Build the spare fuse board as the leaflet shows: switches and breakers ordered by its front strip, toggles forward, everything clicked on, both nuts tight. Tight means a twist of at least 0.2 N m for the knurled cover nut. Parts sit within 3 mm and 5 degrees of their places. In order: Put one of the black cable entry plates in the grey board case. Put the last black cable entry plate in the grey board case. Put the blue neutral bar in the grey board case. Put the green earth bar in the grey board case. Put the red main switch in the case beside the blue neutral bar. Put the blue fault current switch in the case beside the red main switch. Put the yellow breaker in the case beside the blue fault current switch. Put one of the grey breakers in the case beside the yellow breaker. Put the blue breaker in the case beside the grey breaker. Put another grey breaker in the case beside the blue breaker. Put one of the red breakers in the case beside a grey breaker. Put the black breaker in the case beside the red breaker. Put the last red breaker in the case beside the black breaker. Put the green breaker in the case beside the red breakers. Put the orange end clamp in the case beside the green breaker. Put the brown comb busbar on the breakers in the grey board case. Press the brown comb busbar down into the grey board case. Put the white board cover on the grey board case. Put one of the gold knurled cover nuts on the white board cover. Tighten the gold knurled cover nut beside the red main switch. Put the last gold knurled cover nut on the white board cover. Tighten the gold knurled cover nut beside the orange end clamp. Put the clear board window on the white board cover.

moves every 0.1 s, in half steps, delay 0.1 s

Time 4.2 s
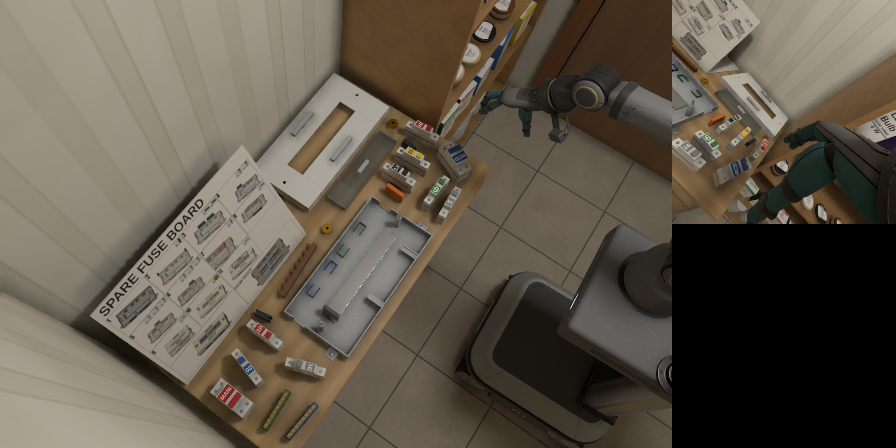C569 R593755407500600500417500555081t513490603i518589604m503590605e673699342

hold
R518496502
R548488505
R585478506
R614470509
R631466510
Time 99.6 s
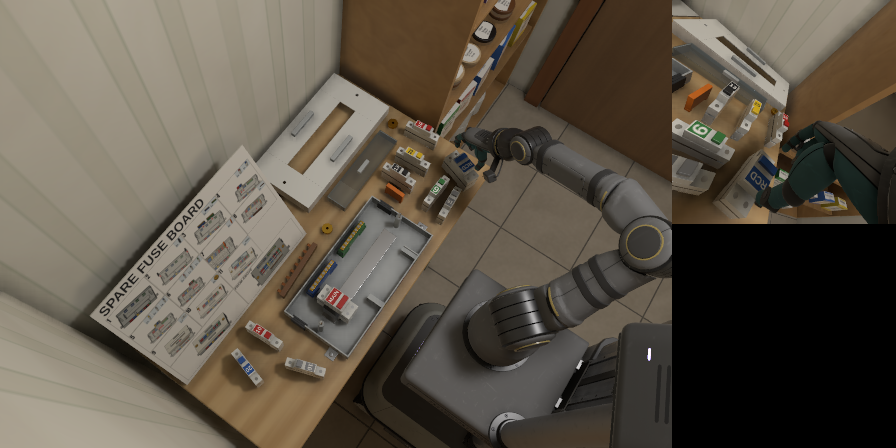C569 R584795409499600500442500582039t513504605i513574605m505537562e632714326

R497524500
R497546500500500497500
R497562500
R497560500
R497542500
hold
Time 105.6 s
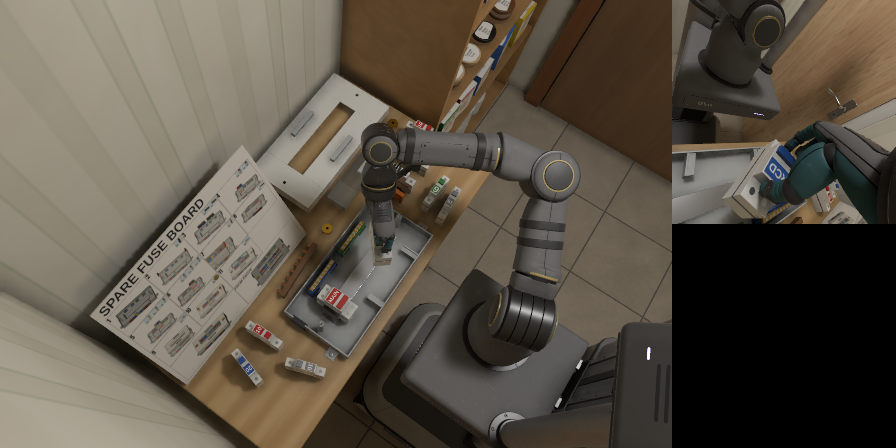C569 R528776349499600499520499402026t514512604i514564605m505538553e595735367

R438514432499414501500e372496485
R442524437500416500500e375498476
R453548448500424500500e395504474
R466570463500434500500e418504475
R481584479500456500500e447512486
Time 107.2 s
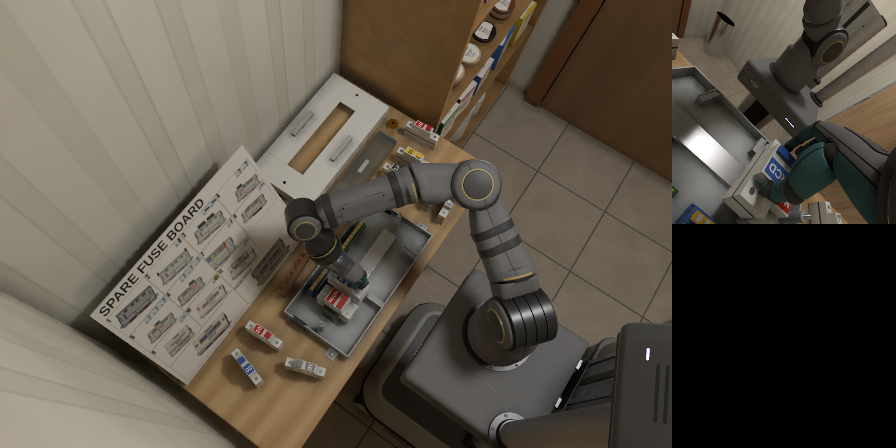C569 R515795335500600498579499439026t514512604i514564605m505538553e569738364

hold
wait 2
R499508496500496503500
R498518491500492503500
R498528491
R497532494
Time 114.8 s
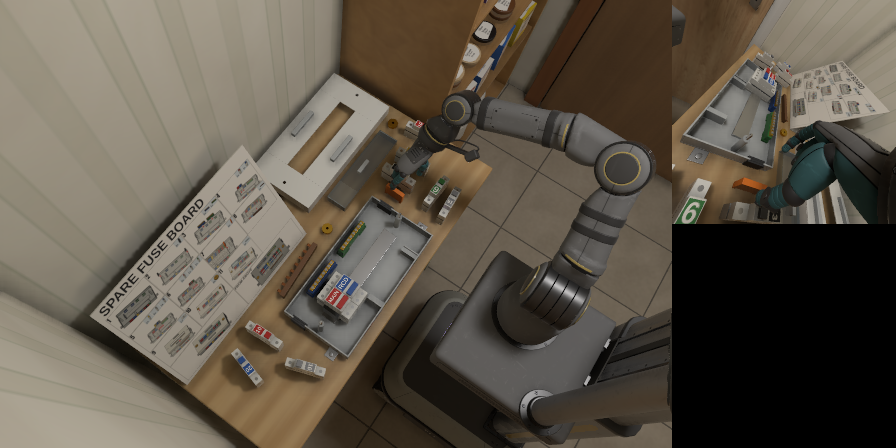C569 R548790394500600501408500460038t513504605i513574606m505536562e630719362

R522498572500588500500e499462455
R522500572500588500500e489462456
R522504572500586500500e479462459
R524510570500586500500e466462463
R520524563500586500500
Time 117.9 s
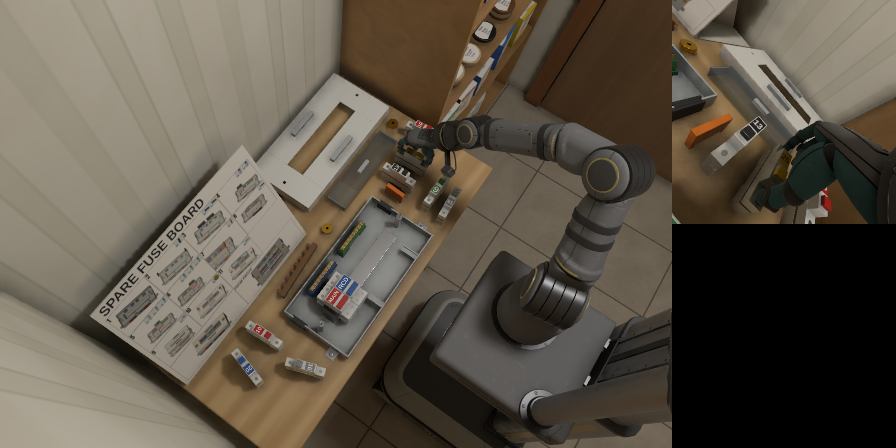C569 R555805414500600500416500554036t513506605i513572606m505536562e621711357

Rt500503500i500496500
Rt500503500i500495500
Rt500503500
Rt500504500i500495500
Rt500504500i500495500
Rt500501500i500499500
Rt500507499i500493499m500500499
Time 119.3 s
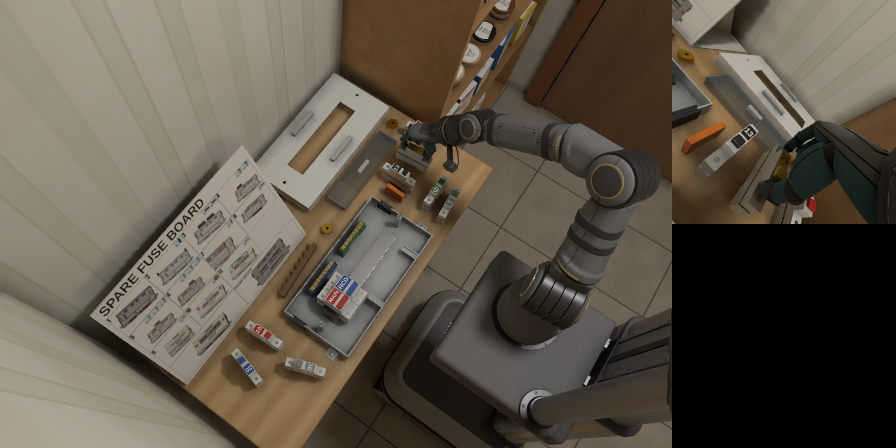C569 R555797415500600500416500554026t513512604i514564605m505536557e621709353

R482376465
R470402441500502500500i501483496m500500498
R462436426
R462470421499502499500e467478422
R461488416m500501498e495490445
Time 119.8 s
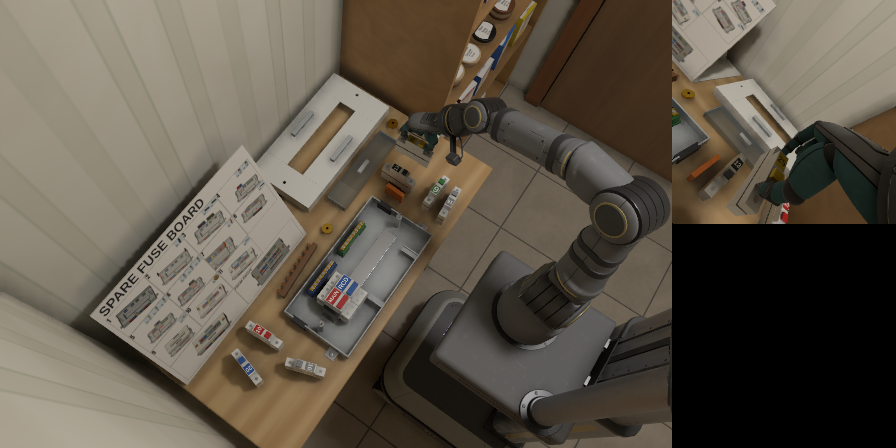C569 R551777406499600501416499555026t513512604i513564605m505536554e616701336

R455496403496502498500e523496460
R447496386
R439496374500502500500
R435496367
R435496364501502501500
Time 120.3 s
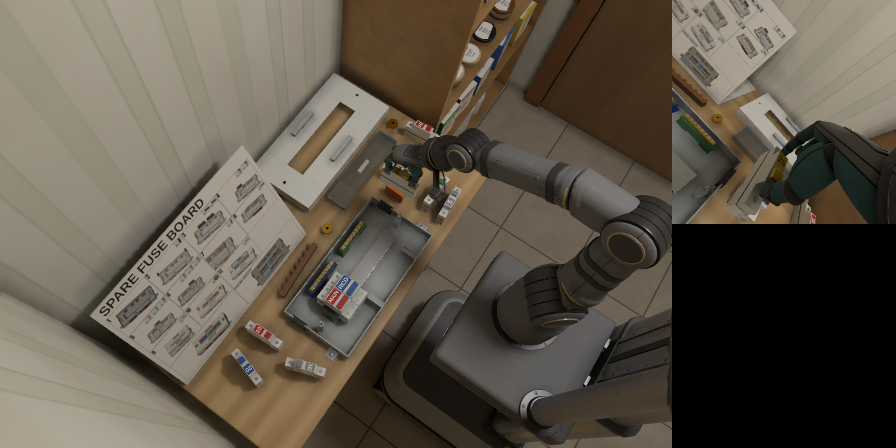C569 R541776385500600500417500556026t513512604i513564605m505537553e618699326

R435498364500502500500
R435498364
R435502364499502501500
R436510366499504501500
R439524371
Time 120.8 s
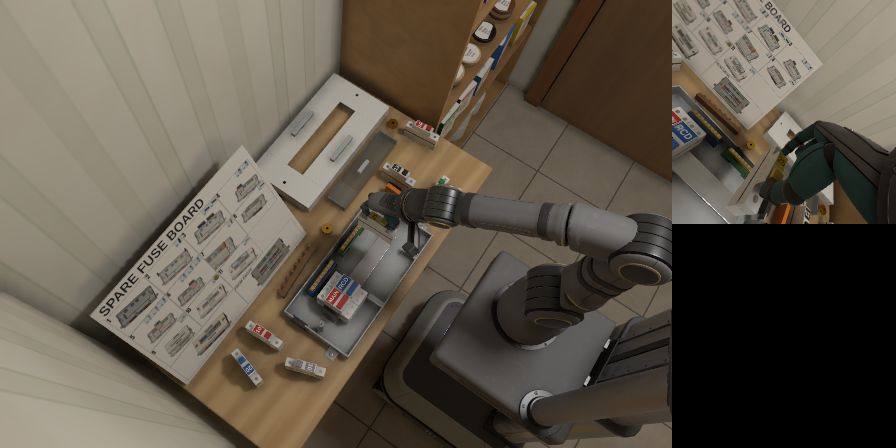C569 R528776359500600501418500557026t513512604i513564605m505537553e619699320

R449554392
R461580419
R478594452
R488590475
R498562491
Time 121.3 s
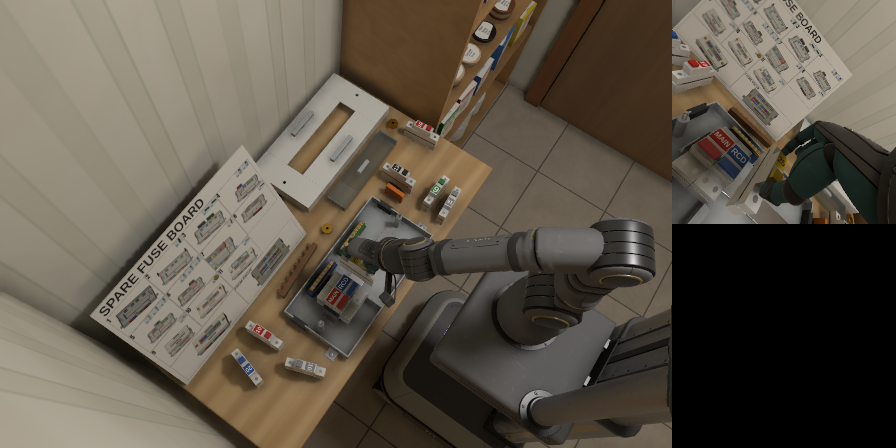C569 R519788342500600501419500559026t513512604i513564605m505537553e609698318

R500534497
hold
hold
hold
hold
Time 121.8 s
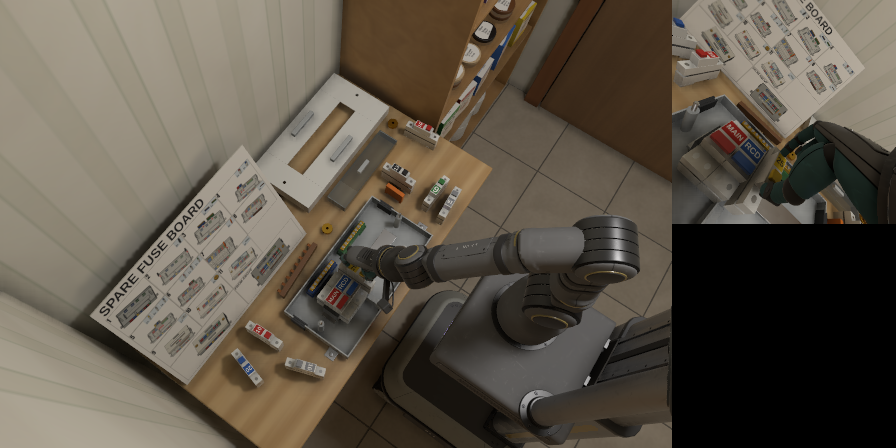C569 R519794341500600500419500558026t513512604i513564605m505537553e603699320

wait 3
R500498503
hold
hold
R500500503
R496504501502502496500
R492508500505500493500
R490516498505500493500
R493524498
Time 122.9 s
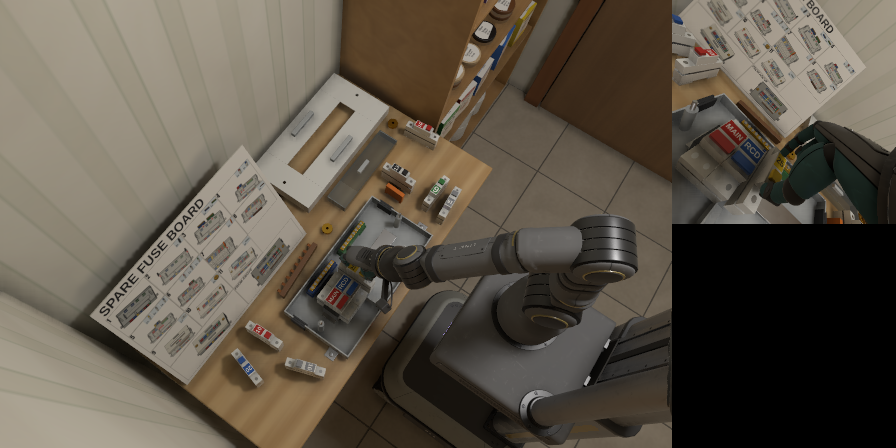C569 R519795341501600501419501559026t513512604i513564605m505537553e602699320

R496528498
R499526499
R499522499
R500522500
R501522501
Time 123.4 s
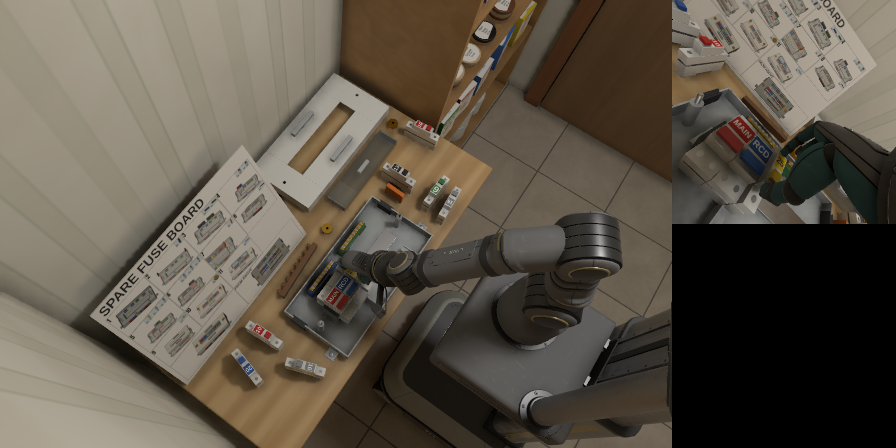C569 R518800340503600502419501559026t513512604i513564605m505537553e597699321

R501526501t502518497
R501528501
R500528503
hold
R500508503
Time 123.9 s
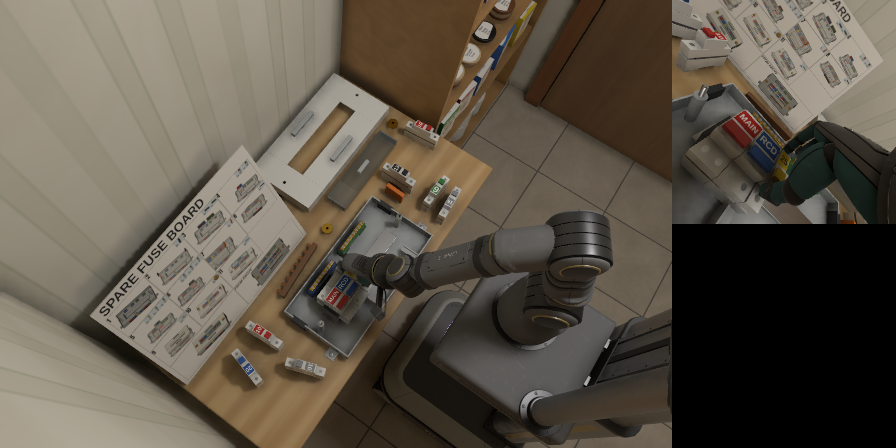C569 R518804340503600503419501559026t513512604i513563605m505537553e594700322

R500494503
R501482501
R501480501
hold
hold
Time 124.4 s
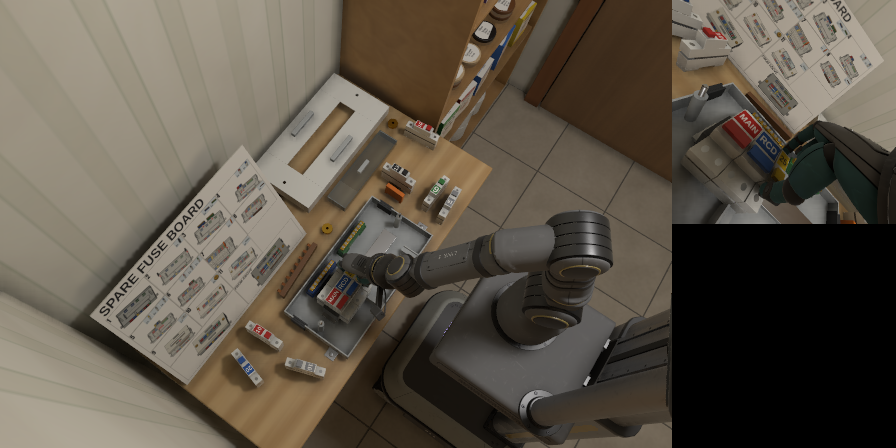C569 R518803340504600502419501559026t513512604i513564605m505537553e595700322

hold
hold
hold
Rt501513498i501487498
Rt500505500i500496500
Rt500499500i500501500
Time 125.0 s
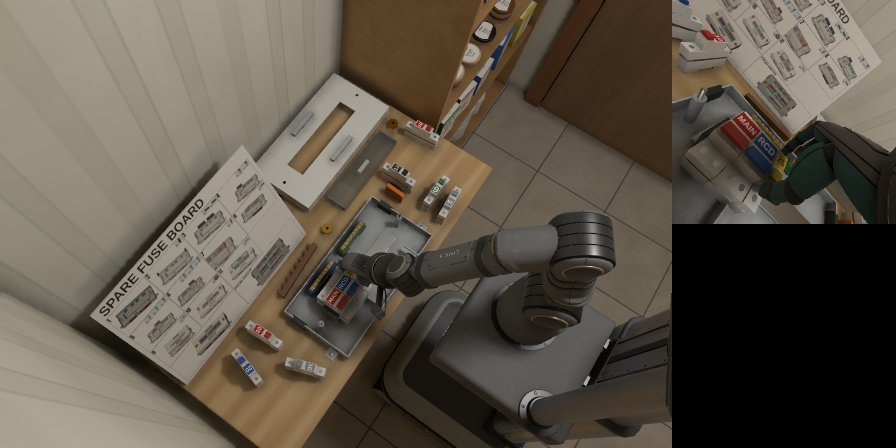C569 R518802340503600502419501559027t514512605i513564605m505537553e596700322

Rt500499500i500501500
Rt500498500i500502500
Rt500498500i500502500
Rt500495500i500506500m500500501
Rt500494500i500508500m500499505
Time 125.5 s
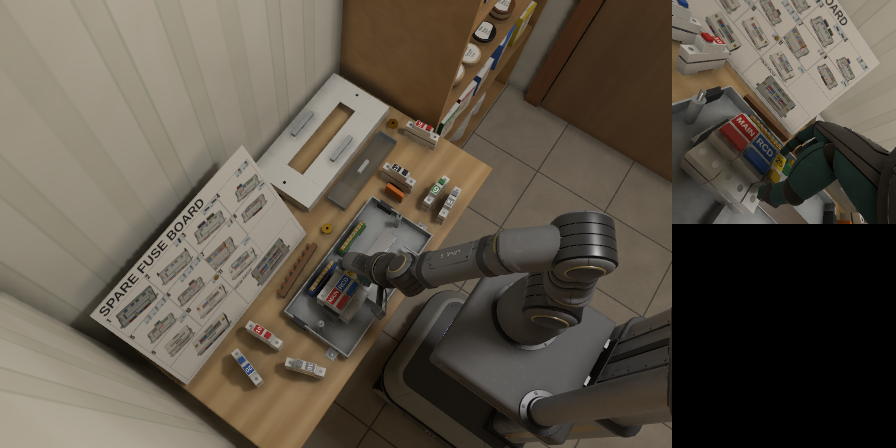C569 R518801340503600502419501559032t513508605i513568606m505537553e596700321

Rt500496500m500500505
Rt499498500m500500505
R500496503m500500505
R499468501500498500500
R493440493500496500500m500500503
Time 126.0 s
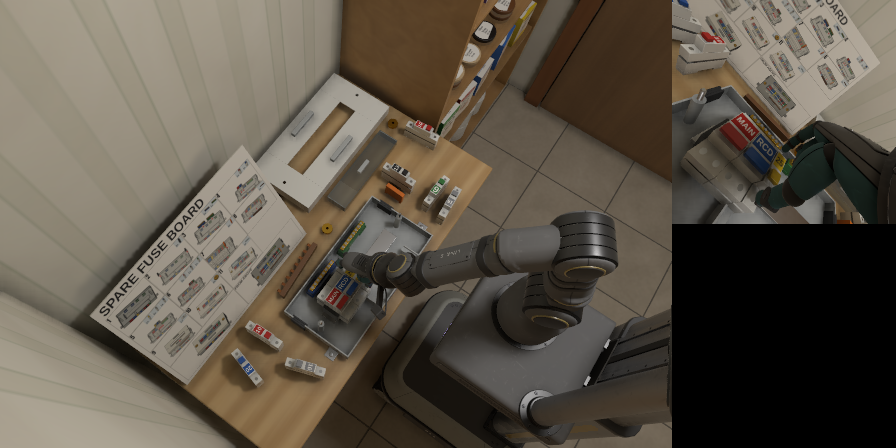C569 R518801340503600502419501559039t513504605i513574606m505537560e596700321

R478426461499490501500t500501500
R462432426499482501500m500500501
R447450394499478501500
R437470378499476501500
R433486371496476501500
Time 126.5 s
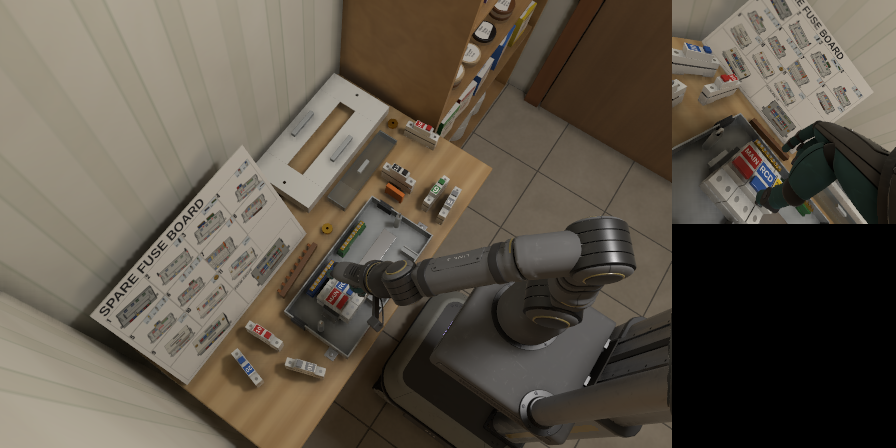C569 R512789329502600503414501551039t513504605i513574606m505537562e601699319

R431494368496474501500
R431502368496474501500
R433512371497474503500
R441530386497476503500
R452544406497478503500
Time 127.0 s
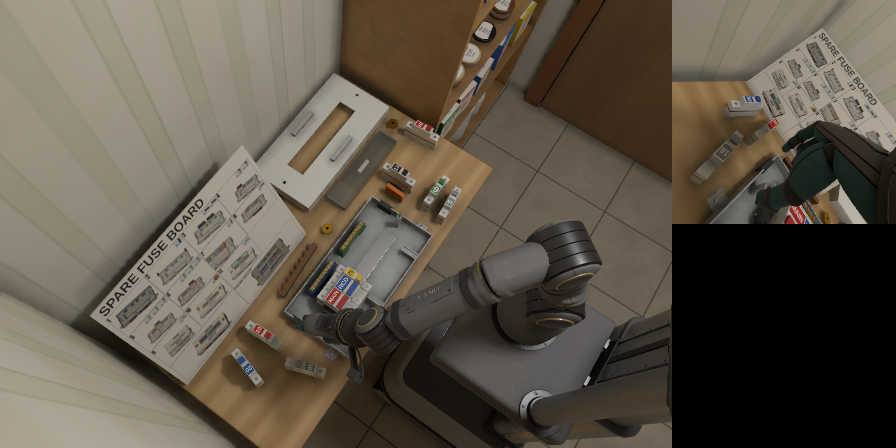C569 R498789303502600501407501536038t513504605i513574606m505537562e589702318

R467540438
R483524467497492503500
hold
hold
hold
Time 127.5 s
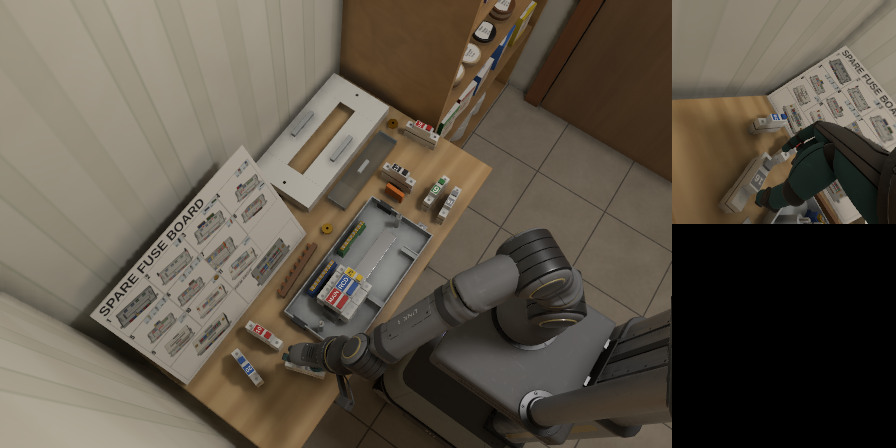C569 R493795293500600500404500528038t513505605i513574606m505537562e579706316

hold
R500524503
R498546504500498500500
R500562503
R500558503
R500542503
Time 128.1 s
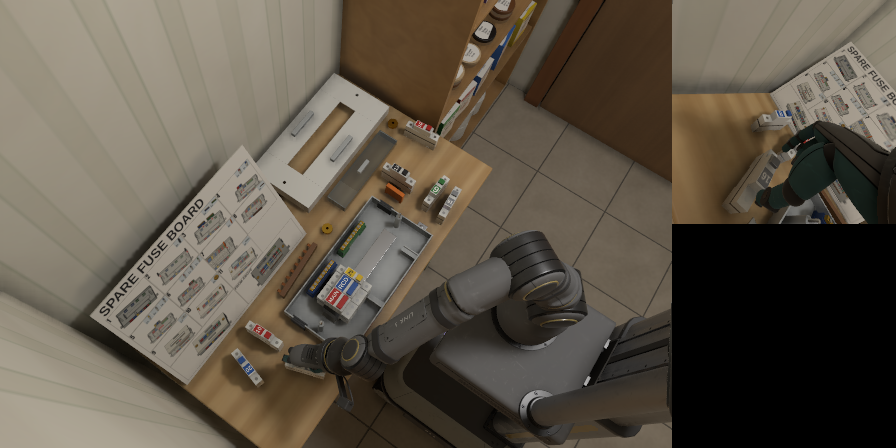C569 R493801293500600500404500527038t513505605i513574606m505537562e575708315

hold
R500508503
hold
hold
hold
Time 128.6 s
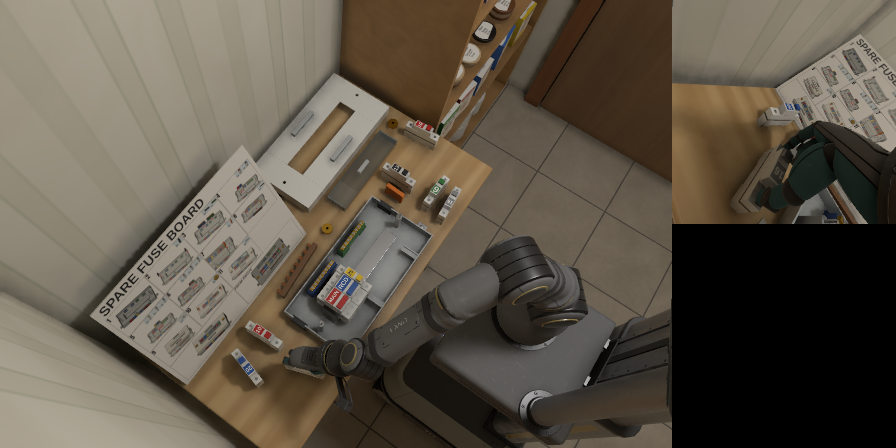C569 R493806293500600500404500527038t513505605i513574606m505537562e574709315

Rt500503500i500497500
hold
Rt500503500i500496500
Rt500503500i500496500
Rt500503500i500496500
Rt500503500i500496500
Rt500503500i500496500
Rt500504500i500495500
Rt500504500i500495500
Rt500499500i500499500
Rt500505499i500494499
Rt501512498i501488498m500500497
Rt501517497i502483497
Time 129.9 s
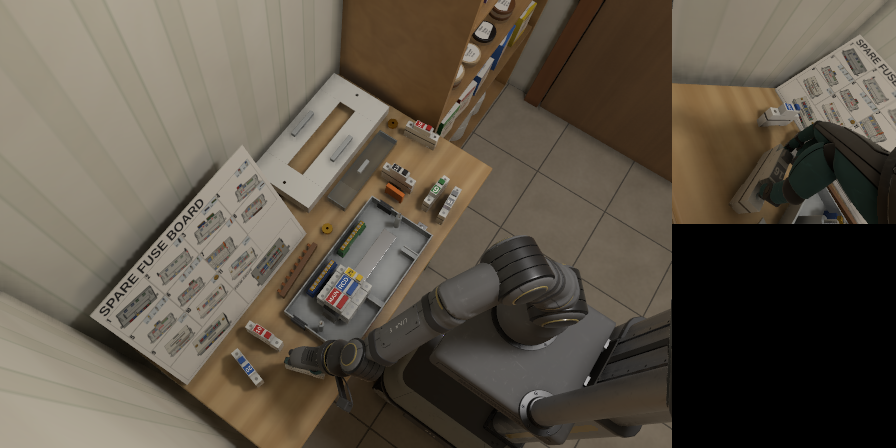C569 R493806293500600500404500527027t513511605i513566605m505537562e574709315

hold
R501482501t501518497i502482496m500500497
R501450501
R500410503m500500497
R500376503
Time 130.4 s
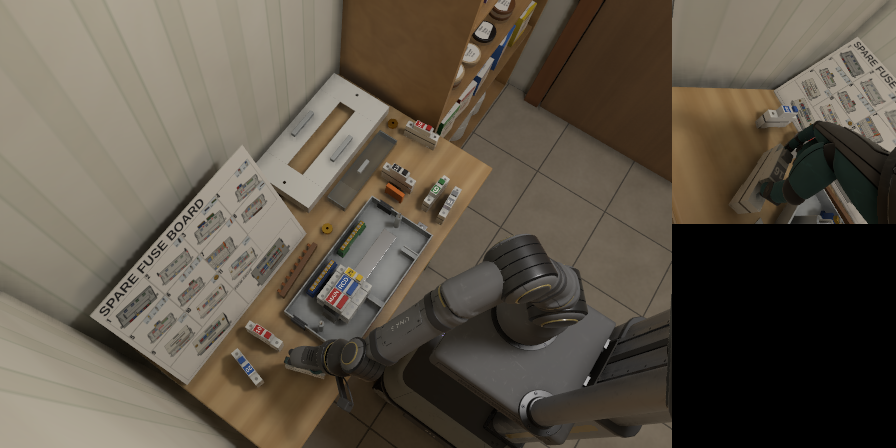C569 R493802293500600500404500527026t513512604i513564605m505537557e575708315

R503372506500488500500m500500497
R509388513501464499500
R516416526501440499500
R522442539500426500500m500501498
R526462549500420500500
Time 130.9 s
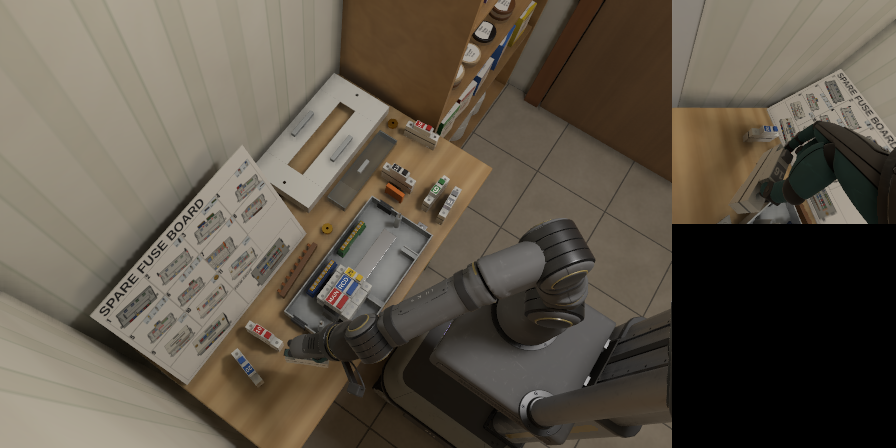C569 R494781295501600500400501508026t513512604i513564605m505537554e587702319

R527474556499420501500
R527482559499420501500
R529486561499416501500
R530490562497414503500
R533492562497410503500
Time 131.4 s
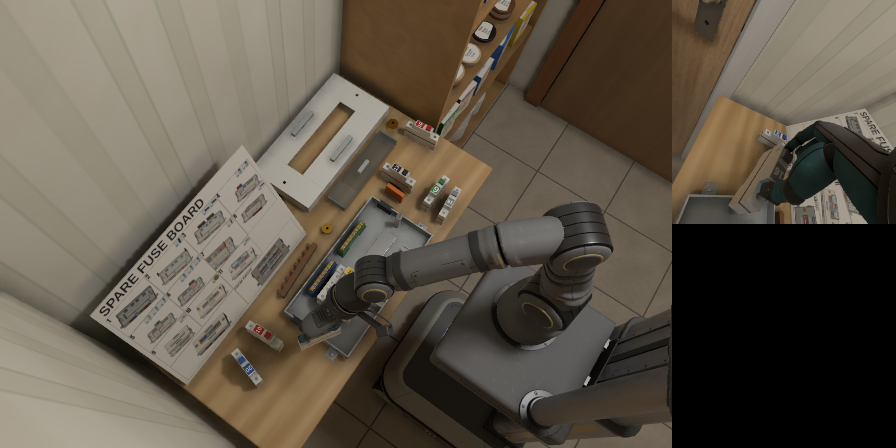C569 R500777305501600502410502456026t513512604i513564605m505538553e594700325

R534494564497410503500
R535496565497410500500
R535498565497410500500
R537500567499410499500
R537502567499410499500
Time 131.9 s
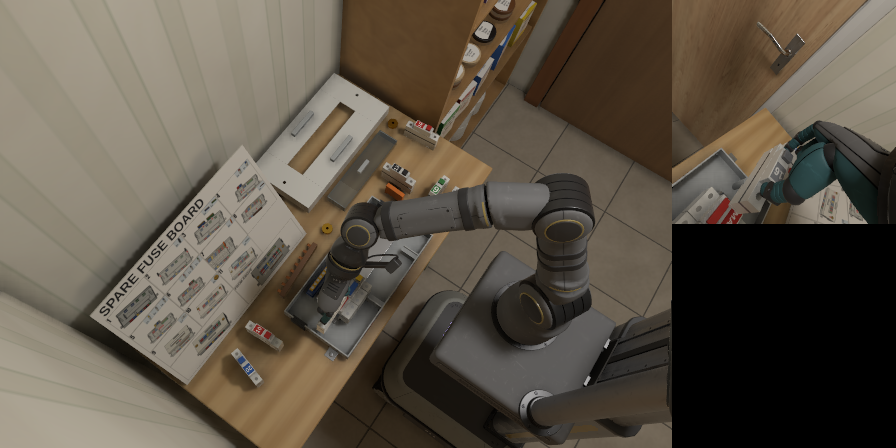C569 R506776317499600500452500413026t513512604i513564605m505538553e592703338

R537502567500412497500
R537502567500412497500
R537504567500412497500
R537506567501410499500
R537510567501410499500
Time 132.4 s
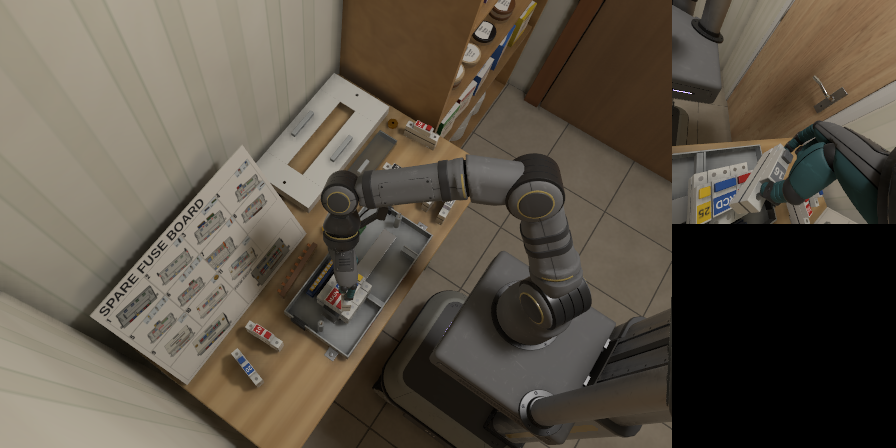C569 R513776329499600500509500400026t513512604i513564605m505538553e585711350

R538514565501410499500
R536520562503412497500
R533530559503414497500
R526550546503420497500
R518570535502432496500
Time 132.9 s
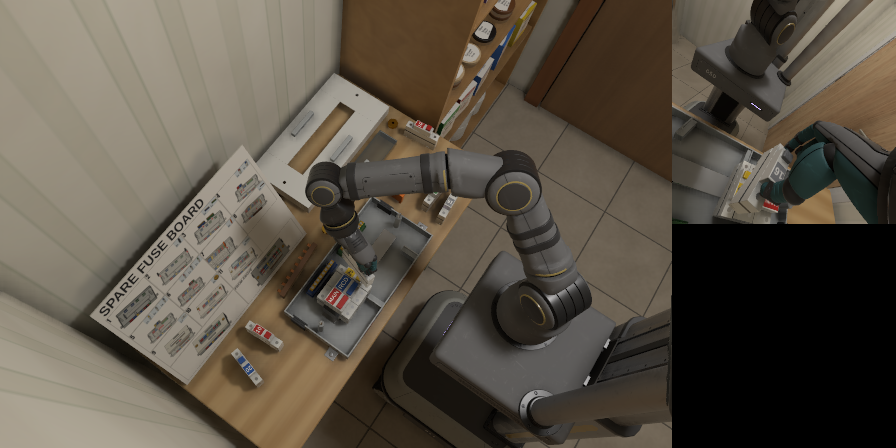C569 R520779341499600500564501423026t513512604i513564605m505538553e579718355

R512584519502452496500e472540520
R507584510
R504562504
hold
hold
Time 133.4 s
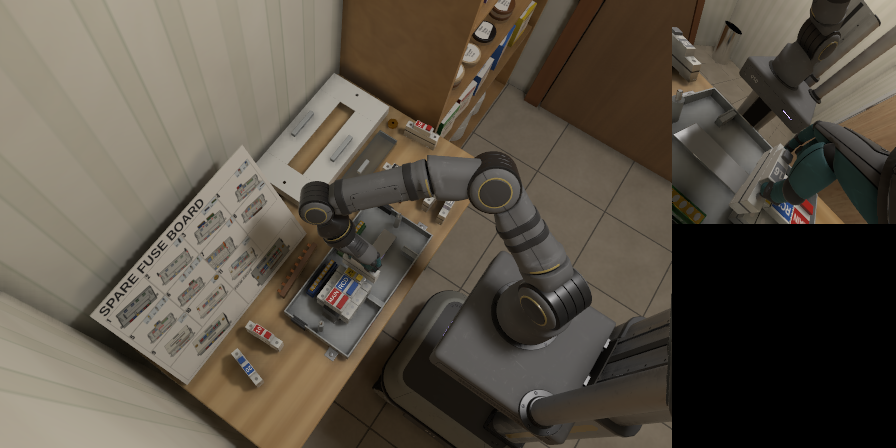C569 R522794344500600500581500442026t513512604i513564605m505538553e574725359

hold
hold
hold
R497508497501502501500
R496520493
R496530493
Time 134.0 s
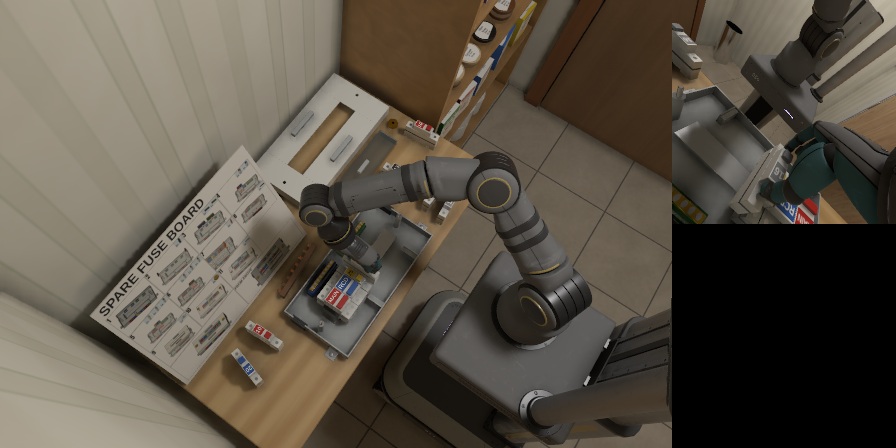C569 R522795344500600500581500442026t513512604i513564605m505538553e573726359

R497532494
R497530497
R499526499
R499522499
R500520500
